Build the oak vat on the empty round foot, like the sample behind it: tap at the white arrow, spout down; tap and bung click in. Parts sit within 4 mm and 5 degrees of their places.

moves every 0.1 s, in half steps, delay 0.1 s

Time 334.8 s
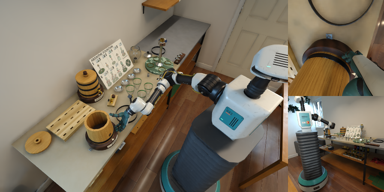C548 R449733400407509464510600500096t515467610i521628608m504628609r488627608l470622587e550691465

R491504497m500503499
R488502495m500504499
R484502494
R484502494m500505498
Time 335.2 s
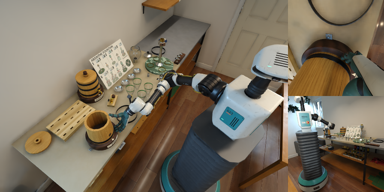C548 R448733399407511464511599501096t515467609i521626610m504628609r488627608l470622587e550694463

Rm501506497
R491504497
Rm501506497
Ri500497501m501507497
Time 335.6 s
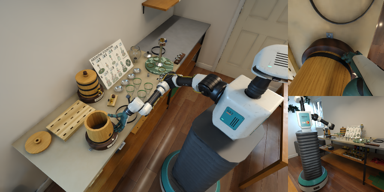C548 R447733399408512464513599501096t515467609i521628609m504628609r488627608l470622587e550694462

Rt500503503i500498501m501499504r500494505l501498503
R491502498t501510508m500491509r500488509l502493508
R491500497t501512508i499500500m500489509l501492508
R486496496i500501499m500487509r500495504l501496504
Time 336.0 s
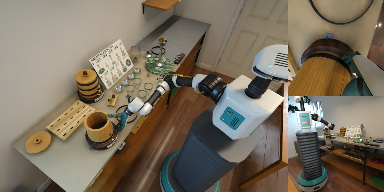C548 R447734399408513464514599501096t515470613i521626610m504627612r488621613l471619590e549694462

R484494494t500504502i500497501m501497500r500504497l500501499
R483492493t500500499i500497502r500503497
R483492493t500500499i500496503m501495501r500500499
R488490493m501493504r500497501l500501500
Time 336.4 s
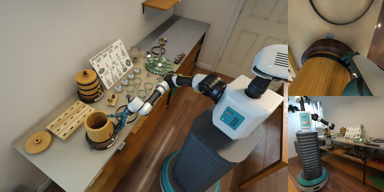C548 R447733399408514464514599502096t515474615i521626610m503628611r487620613l472616594e549694462

R488488495t500502501r501500500l500499500
Ri500495504
R488486493t500502502i500494504
R488484493t500501501i500494504r500499500
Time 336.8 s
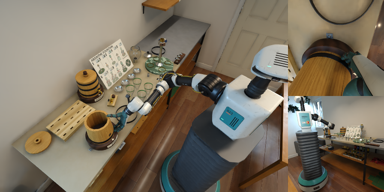C548 R447733399408514464514599501096t515475615i521627610m503629611r487621613l472614594e548693462

R488484493
Rr500499500
Rt500501500
Rt500503501i500492505m501490505
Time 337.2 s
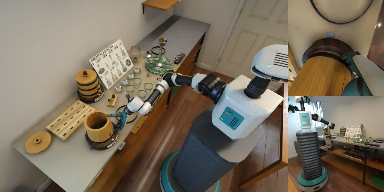C548 R446732399408514464514599501096t515477616i521628610m503630610r487621612l472614594e548692463

hold
Rt500504502i500491505
Rt501500500i500492504r501500500
R488486493t500498499i500493504m501491505r500501500
R488484493
R487482491t500499500
R487482491t500501501r500499501
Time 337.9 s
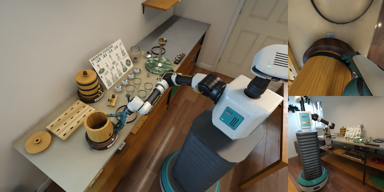C548 R446732399408514464514599501096t515477616i521628609m502631610r487623612l472614594e548691463

Rt500502501i500492505m502489505r500498501
Rt500503501
Rt500504501i500491505r500498501
Rt500504501m501489505
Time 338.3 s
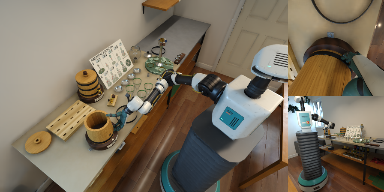C548 R446731399408514464514599502096t515478617i521628610m503630610r487622612l472614594e547690463

Rt500504502i500490506r500498501
Rt500503502
Rt500503502i500490506m501489506
Rt500504502i500489506m501488506
R491488492t501501500i500491505m501490505l500501500
R496490495499502511500t500491496i500496502m501494502r500504497l499505496
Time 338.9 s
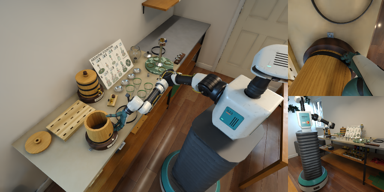C548 R446731399408514464514599502096t515484620i521627610m503630611r487621613l472615594e547690464

R503492495498504509500t500484490i500502498m501499498r500508493l498509491
R507492496498506507500t500482488i500503497m501501497r500509492
R516492497498508507500i500503497m501500498l498505494
R526492496499512504500t500494495m501499499
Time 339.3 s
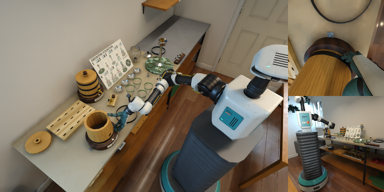C548 R447730399406511467511599501096t515467610i521629608m504631608r487629605l470624585e549690464

R532490495501514502500
R533488492500516500500t500499499
R533488492500516500500
R531490491498516501500
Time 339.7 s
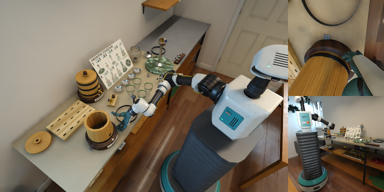C548 R454729399403510477510599500096t515464607i521630607m505630608r487630604l469624585e552695463

R523492493500512500500
R511496495500506500500
R503496497
hold
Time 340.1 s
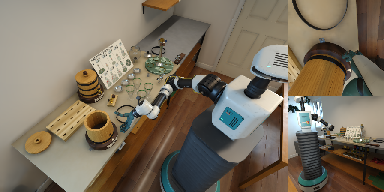C548 R457728398402510483510599499096t515464607i521630607m505630608r487630604l469624585e555700461

hold
Rt505503502m499500501
Rt532522510i501504498m499502501r500501500
Rt558555505i503508495m500512500r499502500l498501499
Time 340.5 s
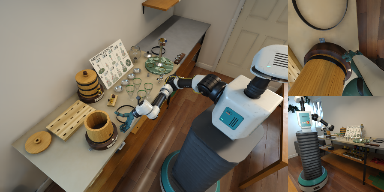C548 R457727398402510483510599499096t516464607i521630607m504630608r487630604l469624585e555699461

Rt560586487i504509493m500518497r497509497l495501498
Rt528600465i504509492m501516495r496510496l492501498
Rt488586461m500510495r497510495l493501499
Rt471553475r498505497l496498501
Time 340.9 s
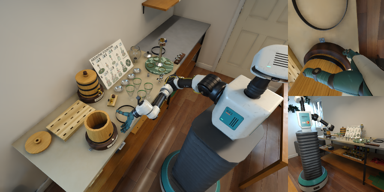C548 R457727398402510483510599499064t587567590i526642598m504651604r484641600l463623586e555699461

Rt477521493i501499501m500500501
Rt491499507i502495506m500474519r500491508l499497503
Rt491489514i502483516m500419519r503445523l501481514
Rt484483517i502477519m501394479r507403499l510437513
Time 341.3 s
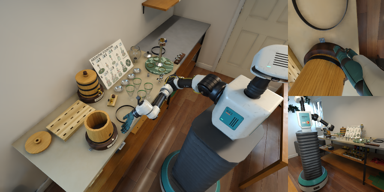C548 R457727398402510483510599499028t560601576i527641599m504646609r482642601l461621587e555699461

Rt474483512i501475516m501422441r507411455l517419480
Rt481489506i500484509r498452443l514442456
Rt490494502i499491504r500491464l509481458
Rt497497501m500501493r502500486l503499483
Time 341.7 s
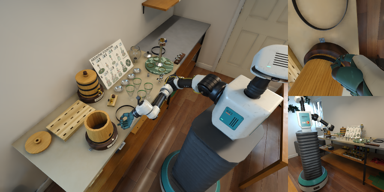C548 R457727398402510483510599499000t535582594i529614620m505539571r489537573l476537575e555699461

Rt500498500i500498501r501500494
R499500496502500501500t500498500l500500498
R497508490506500500500r500500498l500500498
R496514487510498499500
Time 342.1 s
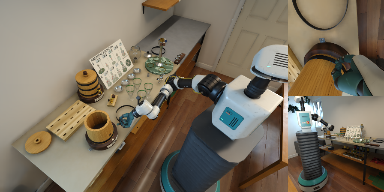C548 R457728398402510483510600500000t533578594i529610621m505540564r490537559l478536557e556703458

R497516484512498498500l500501499
R495516485513498500500l500501499
R495516485513498500500
R495516485513498500500
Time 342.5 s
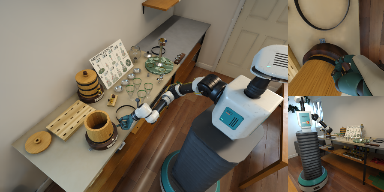C548 R456731396402511483510599507000t533578594i529610621m505540564r490537558l478537555e559712450

R497516484513498500500l500500499
R497516484513498500500
R497514484512498498500
R494514487512500498500
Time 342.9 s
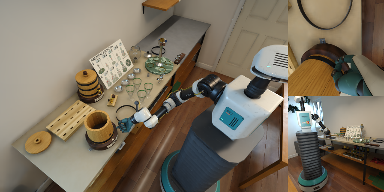C548 R455735393402513482510598516000t533578594i529610621m505540564r490537558l478537554e561720440

R490512488508500500500
R489510491506500500500
R488504493
R490498495
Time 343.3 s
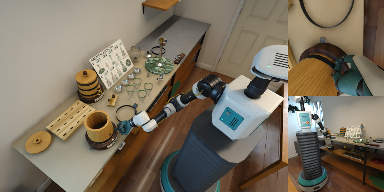C548 R453738391403515483510597523000t533578594i529609622m505540564r490537558l478537554e561724431

R491498497
R493496496
R493492496
R493488498
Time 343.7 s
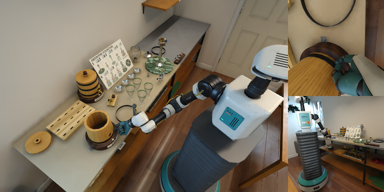C548 R452738390403515483511597523000t533578594i529610621m505540564r490537558l478537554e560724430

R495488497
R497488497499498502500
hold
Ri500495502
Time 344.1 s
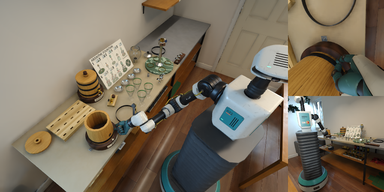C548 R451737390403516483512597523000t533578594i529614620m505540564r490537558l478537554e559723430

hold
Ri500493502
R497492497i500493503
R495488497i500492503
R493486496
R491484497i500490503
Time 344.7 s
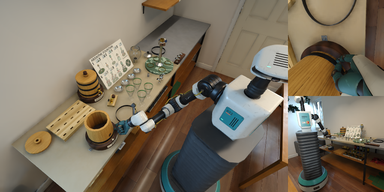C548 R451737390403516483512597522000t533578594i529615619m505540564r490537558l478537554e559723430

hold
R493486496
Ri501485506
Ri501484506
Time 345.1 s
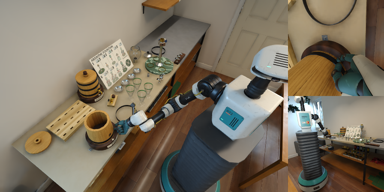C548 R450736390403517483513597522000t533578594i528617618m505540564r490537558l478537554e558723430

Ri501483506
Ri500482506
R493486496i501484506
R490482495i500484505
R488482495i500483506
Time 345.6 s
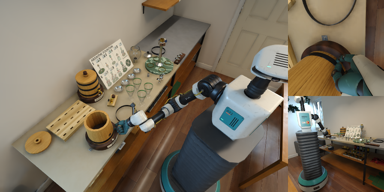C548 R450736390403517483513597522000t533578594i529614619m505540564r490537558l478537554e558723430

R488482495i500481506
hold
Ri500480506
Ri500479506
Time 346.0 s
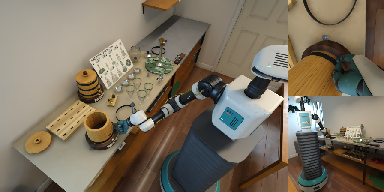C548 R450736390403518483514597522000t533578594i529614619m505540564r490537558l478537554e557723430

Ri500478506
R492488494i500478506
R497494497i500477506
R501498498
R506500498i499478506
R508498498i499479505
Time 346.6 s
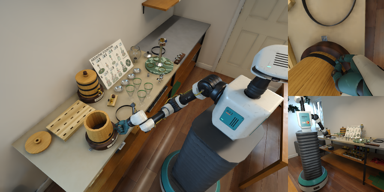C548 R451737391403517483513597522000t533578594i530609621m505540564r490537558l478537554e558723430

R510494497i498483504
R512488498i498485503
R515484500i498491502
R513486500i499496501
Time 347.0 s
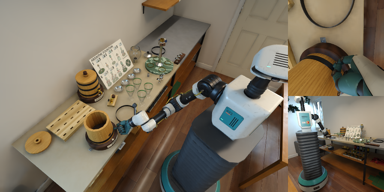C548 R454737391403515483511597522000t533578594i528593626m505540564r490537558l478537554e561723433

Ri500511498
Ri501516496
Ri501515496
hold
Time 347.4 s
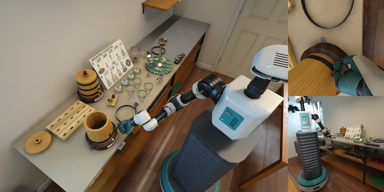C548 R455736391403515482510597522000t533578594i528604624m505540564r490537558l478537554e562723434

hold
R504496499i500501499
hold
hold
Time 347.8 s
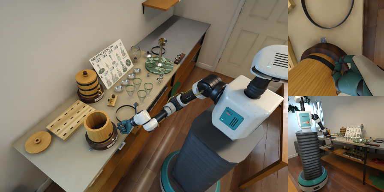C548 R455736391403515482510597522000t533578594i529609622m505540564r490537558l478537554e562723434

hold
R506486500491510498500
R513474500482520497500
R520462498472528496500
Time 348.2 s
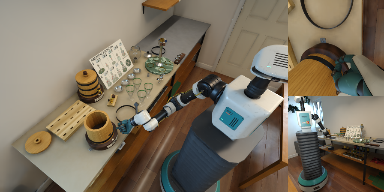C548 R455735391402515484511597520000t533578594i529610621m505540564r490537558l478537554e562723434

R526458496465534496500
R535448500459544496500
R544442501452552494500
R552438501448558493500
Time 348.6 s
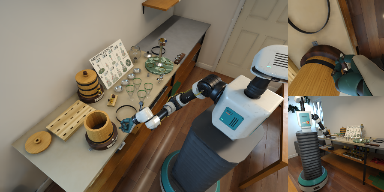C548 R462726393402517508516598489000t533578594i529610621m505540564r490537558l478537554e559722433

R553444503448560493500
R545452503448560493500
R527462506449558497500
R507472508449560499500
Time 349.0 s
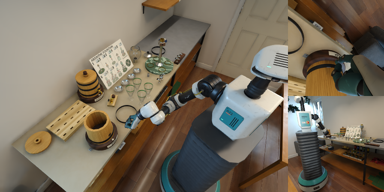C548 R472716395413531539507585448000t533578594i529610621m505540564r490537558l478537554e554719434

R492480509448560499500
R485482507448560499500
R483484507448560501500
R484482503448560501500
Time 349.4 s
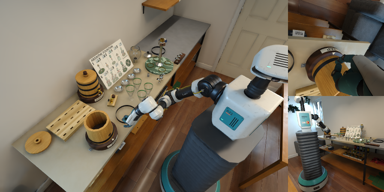C548 R471713398431547555484565426000t533578594i529610621m505540564r490537558l478537554e547713439

R485478500448560501500
R487476500449560499500
R487474498449562499500
R486472496450562500500
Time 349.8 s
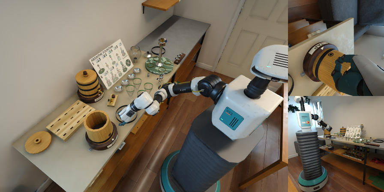C548 R469710399456568559451536421000t533578594i529610621m505540564r490537558l478537554e540702447

R486470496450562500500
R484470494450560500500
R480470496450560500500
R465476494449562505500
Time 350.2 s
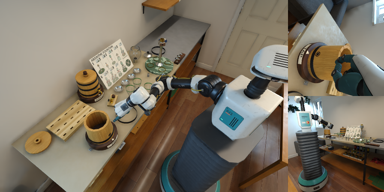C548 R466705398482589542417509445000t533578594i529610621m505540564r490537558l478537554e534687455

R448486493448560509500
R435502486450558513500
R431510487454554514500
R443516484464544511500
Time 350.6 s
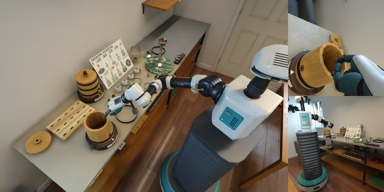C548 R457704397488598518403492479000t533578594i529610621m505540564r490537558l478537554e533692450

R461514487475530508500
R483508491487516504500
hold
R502496499
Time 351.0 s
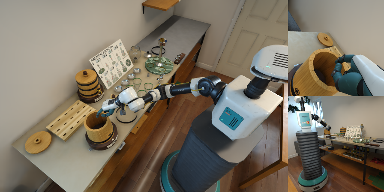C548 R448707393486599501401486505000t533578594i529610621m505540564r490537558l478537554e533701439

R502496499501500502500
hold
hold
hold
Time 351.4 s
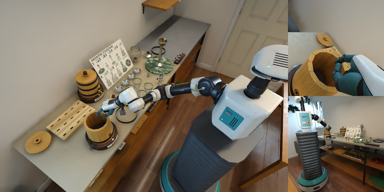C548 R447707394485599501401485505000t533578594i529610621m505540564r490537558l478537554e533701439

Rt500494508i499500501m500499505
Rt497472524i498499502m500498522r500501501l501500501
Rt490442531i496497503m500526553r500501503
Rt487426521i496496502m501559554r500502506l501501503
Rt485437504i497497501m501558533r500501504
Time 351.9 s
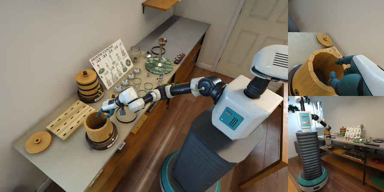C548 R448707394485599501401485505026t527537624i526608623m505549607r490538560l478537555e533702439

Rm501539507l500501504
Rm501518499r500500502
Rm500509500l500501501
Rr500501501l501501501
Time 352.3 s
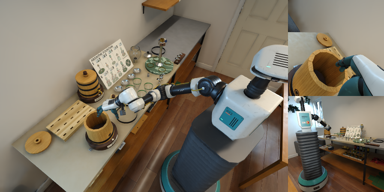C548 R448707394485599501401485505096t515489623i524606624m506602625r490539564l478538559e533702439

Rr500501501
hold
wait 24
R502514499t500517502i500485502m500490500
R502530501t500518502i500484502m500488500
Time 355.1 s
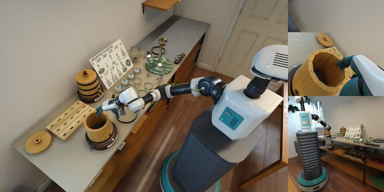C548 R447707394485599501401485505096t515488623i524605624m506606625r490540566l479539560e533701439

R502540501t500515501i500487500m500489500
R501538502t500511500i500491500m500488500
R502538501t500505500i500490500m500488500
R507534502t500506500i500496500m500488500
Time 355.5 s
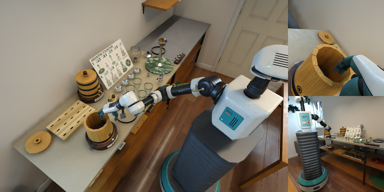C548 R447716394485599501401485505061t515509625i524584626m506587625r490540566l479539560e537705440

R511522503t500504500i500496500m500495500
R513506502i500497500m500496500
R515498502t501503500i500498500l500500499
R515496502t502521496i499490498m500488497r500501498l500500498
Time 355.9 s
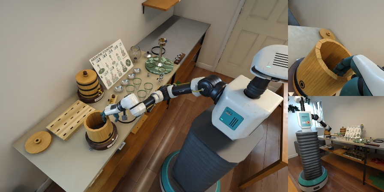C548 R450720395485599501401485505051t515513625i524580626m506580626r490540566l479539560e539705443

R515496502t501507499i500495499m500496499r500501500l500500499
R515496502t499496500i500501500m501500500r500500501l500500501
R517496501i501505501m500501500l500500501
R515496502i501504501
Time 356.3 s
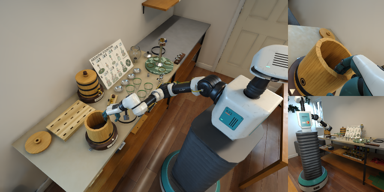C548 R452720396485599501401485505049t515517624i524579625m507584626r490540566l479539560e540702446

R511496501m499495499
Rm499493499
Rm499491499
Rm499490498
R506496500i499498499m499489498
R509496502m499488498
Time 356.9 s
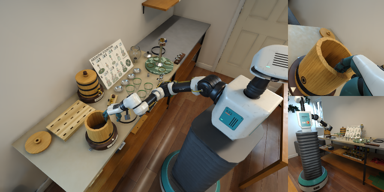C548 R452720396485599501401485504053t515515624i524581626m507585626r490540566l479539560e540702447

R513496500i499498499m498487498
R515496502m498486498
R515496502i500497500m498484497
R515496502i500496500m499483496
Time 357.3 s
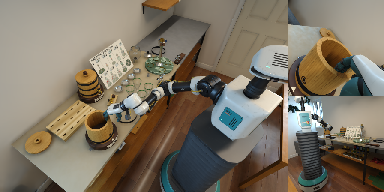C548 R453720396485599501401485504054t515515624i523582625m507586626r490540566l479539560e540701449

Ri500495500m499481496
Ri500494500m498479495
Ri500493500m498478495
R511496501m498477495
R504496501i499492500m498475494
